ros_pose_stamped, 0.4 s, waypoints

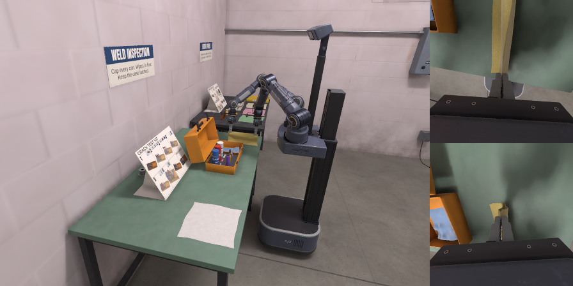R 562 -117 85, 0 25 -97, -2 -97 -25, 2. L 352 -117 85, 1 26 -97, -2 -97 -26, 2. Base. Camera 215 1754 804, 23 -89 -40, -97 -26 2
right_pose: {position: {x: 0.5621, y: -0.1166, z: 0.0849}, orientation: {x: -0.992, y: 0.008, z: 0.003, w: 0.128}}
right_gripper: {position: 0.0019}
left_pose: {position: {x: 0.3516, y: -0.1167, z: 0.0854}, orientation: {x: -0.992, y: 0.008, z: -0.002, w: 0.129}}
left_gripper: {position: 0.0019}
base: {forward: 0.0000, left: 0.0000, turn_left: 0.000}

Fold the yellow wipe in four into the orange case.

right_pose: {position: {x: 0.5614, y: -0.1418, z: 0.0622}, orientation: {x: -0.986, y: 0.008, z: 0.001, w: 0.167}}
right_gripper: {position: 0.0030}
left_pose: {position: {x: 0.3505, y: -0.1420, z: 0.0620}, orientation: {x: -0.986, y: 0.007, z: -0.003, w: 0.168}}
left_gripper: {position: 0.0029}
base: {forward: 0.0000, left: 0.0001, turn_left: 0.000}
